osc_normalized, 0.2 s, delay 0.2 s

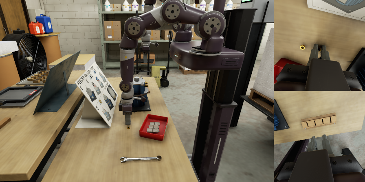R 272 -405 230, 1 0 -100, 1 -100 0, 20. L 405 123 12, -1 0 -100, 0 -100 0, 12. Base. Camera 373 894 534, -2 -92 -40, -100 3 -1

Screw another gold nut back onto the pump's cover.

[0.002, 0.002, 0.000, 0.000, 0.000, 0.000, 0.57, -0.026, -0.077, 0.227, 0.000, -0.003, 0.094, 1.00, 0.000, 0.000, 0.000]
